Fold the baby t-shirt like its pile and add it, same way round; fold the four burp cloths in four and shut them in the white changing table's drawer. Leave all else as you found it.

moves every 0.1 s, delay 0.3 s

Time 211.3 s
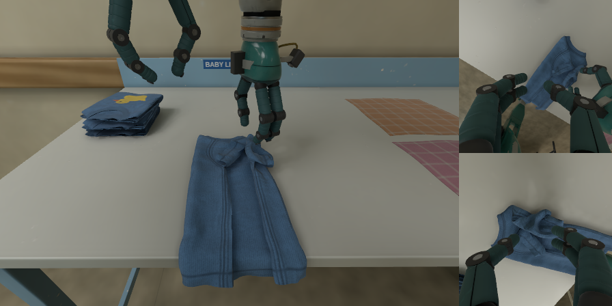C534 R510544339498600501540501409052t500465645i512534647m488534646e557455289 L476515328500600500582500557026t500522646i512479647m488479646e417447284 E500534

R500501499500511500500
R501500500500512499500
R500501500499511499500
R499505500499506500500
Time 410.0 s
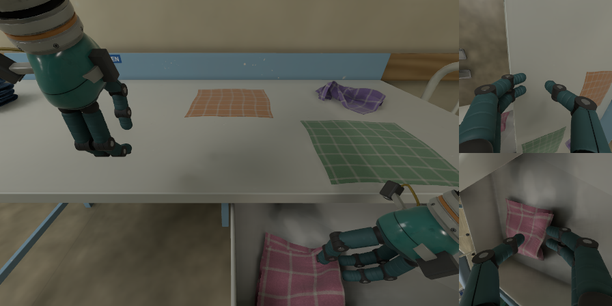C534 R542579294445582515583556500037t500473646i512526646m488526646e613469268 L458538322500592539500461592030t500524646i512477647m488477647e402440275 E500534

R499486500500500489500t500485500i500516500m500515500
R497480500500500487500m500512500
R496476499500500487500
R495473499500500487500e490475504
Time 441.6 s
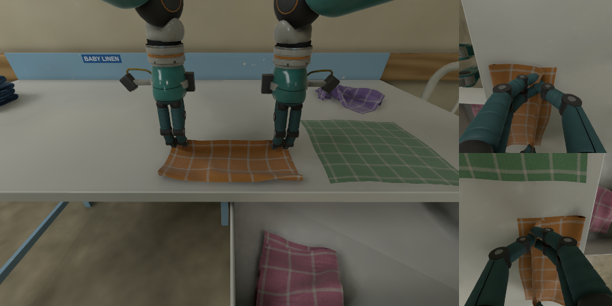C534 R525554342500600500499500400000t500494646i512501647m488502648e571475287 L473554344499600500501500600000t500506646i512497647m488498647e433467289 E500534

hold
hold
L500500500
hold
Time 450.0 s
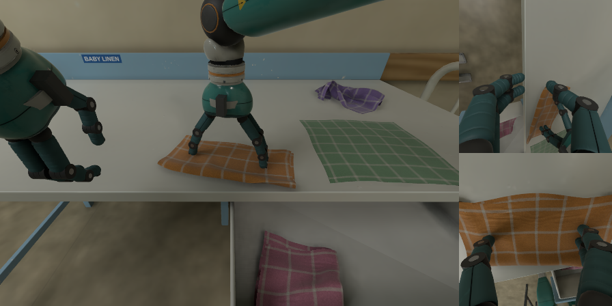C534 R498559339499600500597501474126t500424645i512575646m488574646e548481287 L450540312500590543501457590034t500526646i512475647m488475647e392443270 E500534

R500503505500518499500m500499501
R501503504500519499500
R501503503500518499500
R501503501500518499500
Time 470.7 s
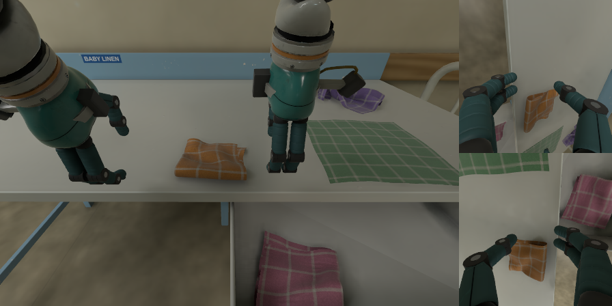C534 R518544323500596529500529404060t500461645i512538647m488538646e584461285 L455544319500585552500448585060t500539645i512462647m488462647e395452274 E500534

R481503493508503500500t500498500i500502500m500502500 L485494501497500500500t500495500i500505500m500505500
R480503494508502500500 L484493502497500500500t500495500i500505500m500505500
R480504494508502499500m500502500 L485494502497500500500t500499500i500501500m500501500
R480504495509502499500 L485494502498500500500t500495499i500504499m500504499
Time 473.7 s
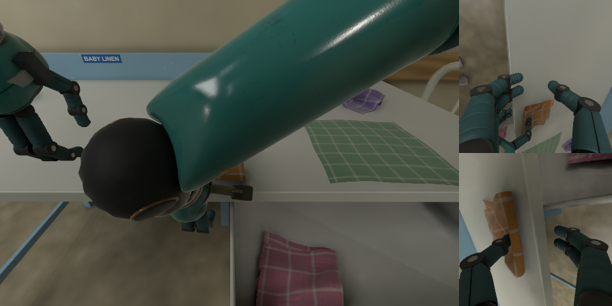C534 R488567317509576564490565425065t500456645i512538646m488538646e547484286 L440538321500590543500457590040t500529646i512472646m488473646e387443265 E500534

R500500490500499500500
R500500491500498500500t500505500i500497500m500497500
R499500493t500505500i500498500
R500499495500499500500t500505500i500497500m500496500
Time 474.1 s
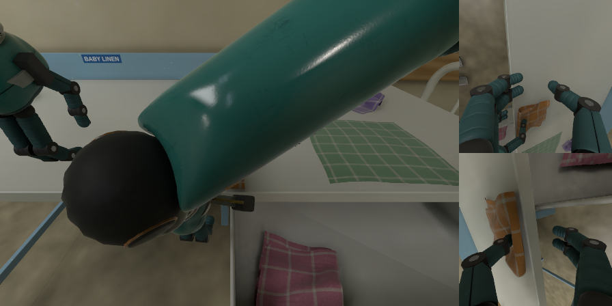C534 R488566313507575565492566425060t500458645i512535647m488535646e547484286 L440538321500590543500457590040t500529646i512472646m488473646e387443265 E500534

R500499495500499500500t500505500
R500499498500499500500t500504500i500499500m500499500
R500499499t500505499i500497499m500497499
R500498500t500503500i500497500m500497500
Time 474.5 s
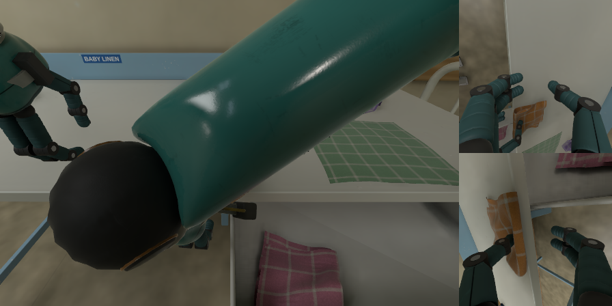C534 R487566310506575566493566425055t500461646i512532647m488532646e547484286 L440538321500590543500457590040t500529646i512472646m488473646e387443265 E500534

R500497501t500510500i500495500m500496500
Rt500512500m500496500
R500498501t500507500i500495500m500496500
R500498501t500500499i500495500m500496500
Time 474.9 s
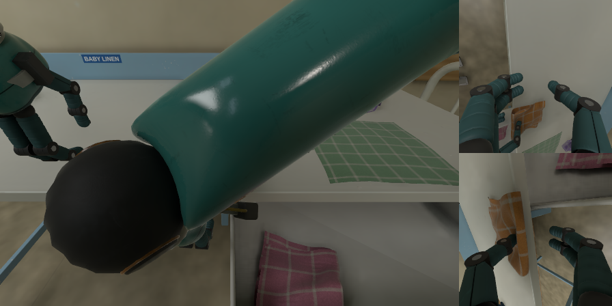C534 R487565310505575566494566425048t500464645i512530646m488529646e547483286 L440538321500590543500457590040t500529646i512472646m488473646e387443265 E500534

R500498503m500496500
R500498504t500499500i500496500m500496500
R500497503i500496500m500496500
R501497502i500496500m500496500
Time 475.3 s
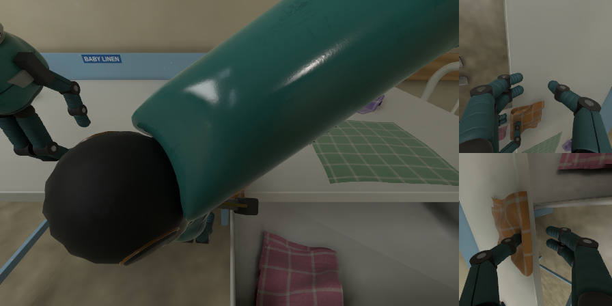C534 R487564310505575566494566425037t500470645i512524646m488525646e548483286 L440538321500590543500457590040t500529646i512472646m488473646e387443265 E500534

R501497501i500496500m500496500
R500497501i500496500m500496500
R500496501i500496500m500496500
R500495501i500496500m500496500
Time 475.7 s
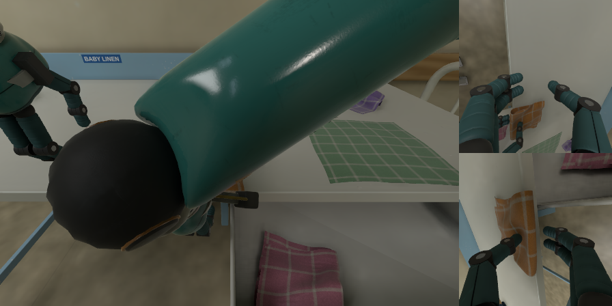C534 R488563312505575566494566425033t500469646i512520646m488520646e548482286 L440538321500590543500457590040t500529646i512472646m488473646e387443265 E500534

R500495501i500496500m500496500
R501492501498500500500i500496500m500496500
R501487501494499500500i500496500m500496500
R501482502491498500500i500495500m500496500
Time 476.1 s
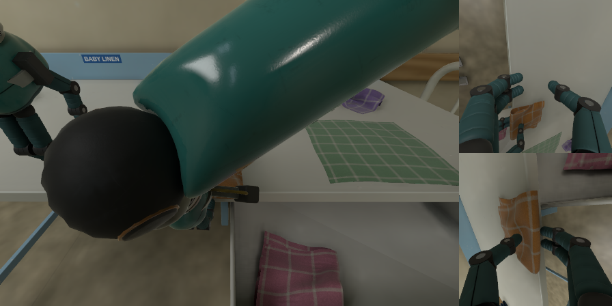C534 R488561312505575566494566425029t500469646i512515646m488515646e549480287 L440538321500590543500457590040t500529646i512472646m488473646e387443265 E500534

R502480502490498501500i500495500m500496500e513478504
R501480502489498501500i500495500m500496500
R500481502489498501500i500495500m500496500
R501487501492498500500i500495500m500496500
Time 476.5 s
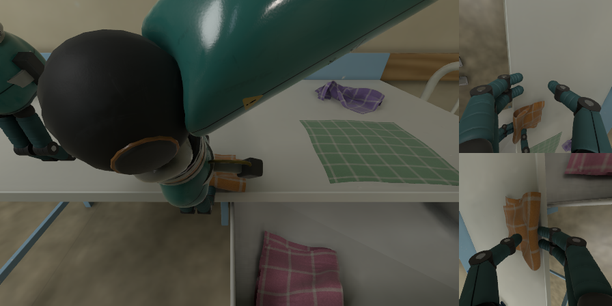C534 R488555313504581559495559419024t500469646i512510647m488511646e552476288 L440538321500590543500457590040t500529646i512472646m488473646e387443265 E500534

R501494501i500495500m500496500
R500499500499500500500i500495500m500496500
R500500500m500495500
Rt500504499i500499499m500499499
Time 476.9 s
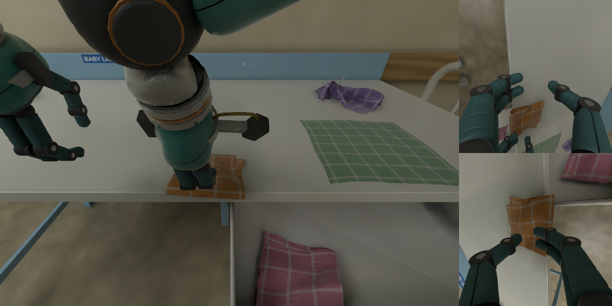C534 R488548313502588548498548412019t500469646i512504647m488506646e557468289 L440538321500590543500457590040t500529646i512472646m488473646e387443265 E500534

Rt500501500i500503500m500501500
Rt500505500
Rt500504500
Rt500505500
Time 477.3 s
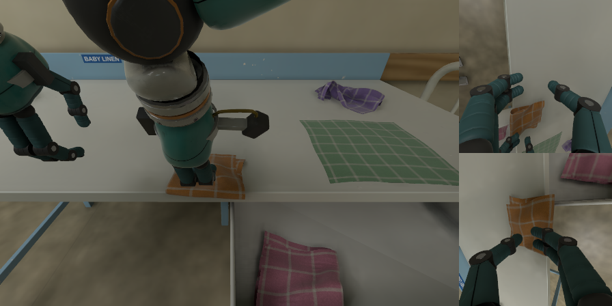C534 R488548313502588547497547412014t500471645i512501646m488503646e557468289 L440538321500590543500457590040t500529646i512472646m488473646e387443265 E500534

Rt500505500
Rt500505500
Rt500505500
Rt500505500
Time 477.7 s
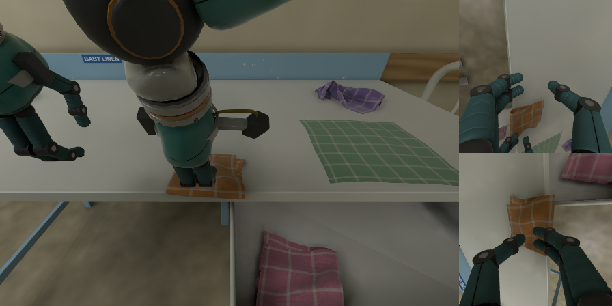C534 R488548313502588547497548412011t500476645i512504647m488504646e557468289 L440538321500590543500457590040t500529646i512472646m488473646e387443265 E500534

Rt500505500
Rt500505500
R500501499501500500500t500501500i500512500m500512500
R499504498504501500500t500494500i500517500m500517500
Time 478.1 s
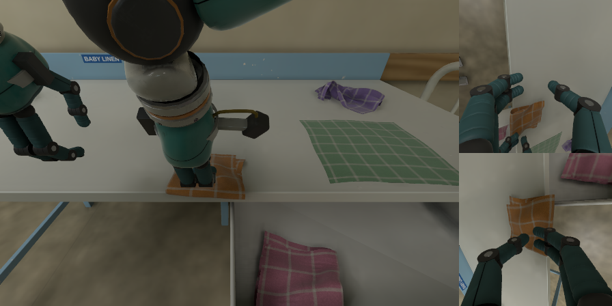C534 R488548313502588547497548412005t500482645i512504647m488504646e557468289 L440538321500590543500457590040t500529646i512472646m488473646e387443265 E500534

R499507497506501500500t500499500i500508500m500508500
R498508496507501499500t500493500i500510500m500510500
R498508496508502499500t500496500i500505500m500505500
R498509496508502500500t500491500i500509500m500509500
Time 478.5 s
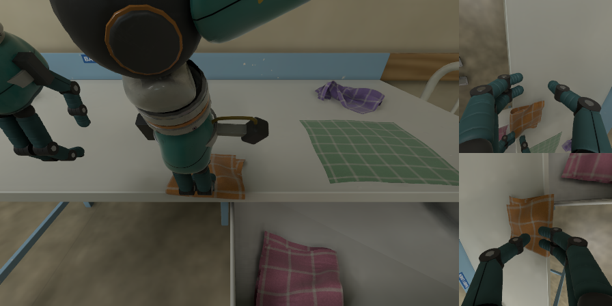C534 R488549312502586551497551414017t500482645i512515647m488515646e556469289 L440538321500590543500457590040t500529646i512472646m488473646e387443265 E500534

R498509496508501500500t500496500i500504500m500504500
R499510497508501499500t500493500i500507500m500507500
R499511498507502499500
R499512499504501500500
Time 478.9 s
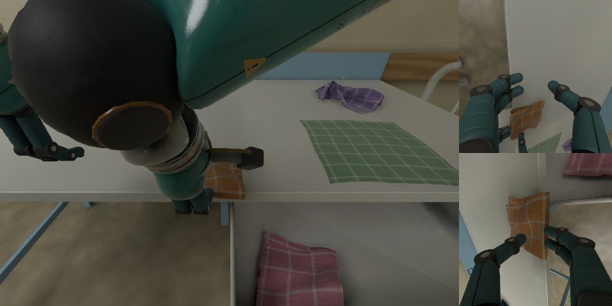C534 R488553311504580560495560420031t500475645i512523647m488523646e552473288 L440538321500590543500457590040t500529646i512472646m488473646e387443265 E500534

R500514500t500499500i500502500m500502500
R500516501e496508498
R500515501
R500512502
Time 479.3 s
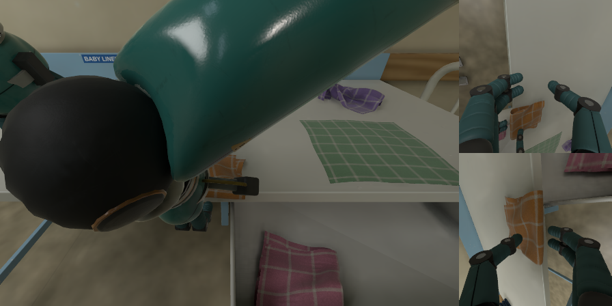C534 R487557310506575566494567426041t500470645i512528647m488528646e548477287 L440538321500590543500457590040t500529646i512472646m488473646e387443265 E500534

R500509501t500501500i500499500
R500504501t500505499i500496499m500496499
R500500501t500504500i500495500m500496500
R500499501i500497500m500498500
